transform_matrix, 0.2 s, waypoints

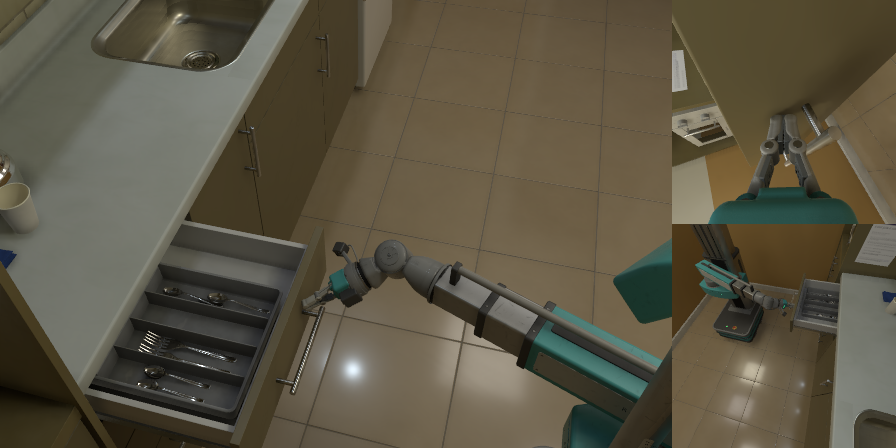R 182 742 71, -46 78 -42, 21 -37 -91, 0. Camera -565 440 1210, 63 20 -75, 27 -96 -3
matrix: 0.864 0.214 -0.455 0.182 0.503 -0.365 0.783 0.742 0.001 -0.906 -0.423 0.071; gripper: 0.000

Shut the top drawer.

matrix: 0.866 0.213 -0.453 0.183 0.501 -0.365 0.785 0.797 0.002 -0.906 -0.423 0.071
